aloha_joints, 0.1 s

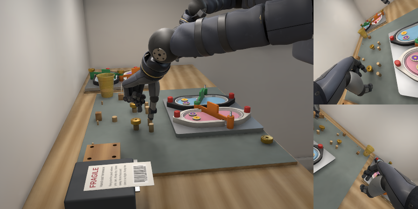R joints 106 77 -111 121 66 -52 47, 506 -308 136, 2 6 -100, 99 12 3, 18, tips 15 31 124, 23 64 125, 6 63 125, -10 41 66, -21 39 60. L joints 90 36 -104 73 119 -42 -38, 648 131 82, 3 -7 -100, -49 87 -7, 24, tips 15 -20 124, 15 -74 125, 6 -44 74, -10 -41 66, -21 -39 59. Torso joints 640. Base. Camera 682 869 360, -8 -94 -33, -99 10 -3
[1.573, 0.631, -1.808, 1.268, 2.078, -0.725, -0.662, 0.25, 0.015, -0.020, 0.124, 0.015, -0.074, 0.125, 0.006, -0.044, 0.074, -0.010, -0.041, 0.066, -0.021, -0.039, 0.059, 1.855, 1.343, -1.932, 2.104, 1.157, -0.915, 0.812, 0.19, 0.015, 0.031, 0.124, 0.023, 0.064, 0.125, 0.006, 0.063, 0.125, -0.010, 0.041, 0.066, -0.021, 0.039, 0.060, 0.640, 0.000, 0.000, 0.000]

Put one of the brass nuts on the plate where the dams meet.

[1.574, 0.479, -1.833, 1.133, 2.055, -0.744, -0.608, 0.26, 0.014, -0.019, 0.125, 0.015, -0.075, 0.125, 0.006, -0.044, 0.075, -0.010, -0.041, 0.067, -0.021, -0.039, 0.059, 1.880, 1.389, -1.923, 1.979, 1.345, -0.895, 0.455, 0.18, 0.015, 0.031, 0.124, 0.023, 0.064, 0.125, 0.006, 0.063, 0.125, -0.010, 0.041, 0.066, -0.021, 0.039, 0.060, 0.640, 0.000, 0.000, 0.000]
